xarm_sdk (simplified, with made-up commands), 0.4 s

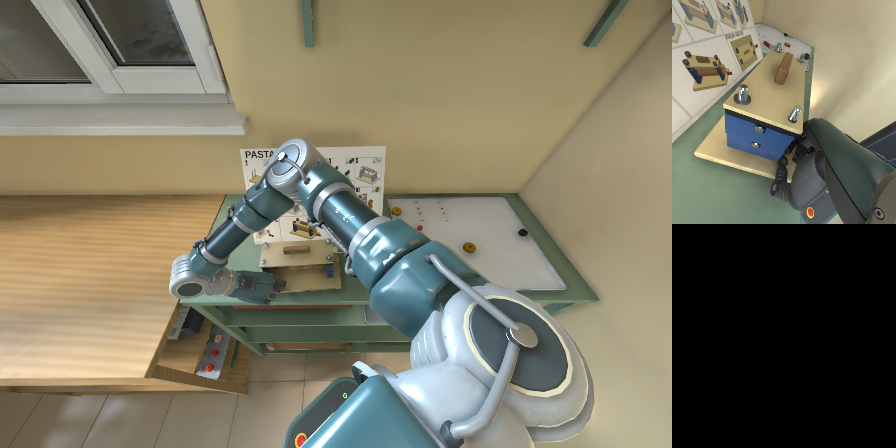R 447 -75 10, 19 -20 -96, -68 -73 2, 10, tips 17 29 106, 18 65 108, 6 44 74, -10 41 66, -21 39 59. Base. Head -39 50. Camera 113 -50 620, 50 -40 -77, -63 -78 0
arm.set_servo_cartesian([446.7, -74.8, 9.6, 179.0, -15.6, -42.7])
arm.set_gripper_position(91)
arm.move_thumb(17.5, 29.0, 105.7)
arm.move_index(17.7, 64.7, 107.9)
arm.move_middle(6.3, 43.7, 74.0)
arm.move_ring(-9.7, 40.6, 65.6)
arm.move_little(-21.2, 39.2, 59.2)
base.move(0.0, 0.0, 0.0)
head.move(-39.0, 50.1)

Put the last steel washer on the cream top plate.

arm.set_servo_cartesian([446.2, -75.9, 10.5, 178.8, -15.5, -42.6])
arm.set_gripper_position(77)
arm.move_thumb(17.4, 31.4, 106.6)
arm.move_index(17.6, 61.9, 108.2)
arm.move_middle(6.2, 43.8, 74.1)
arm.move_ring(-9.8, 40.7, 65.6)
arm.move_little(-21.1, 39.5, 58.7)
base.move(-0.1, -0.1, 0.0)
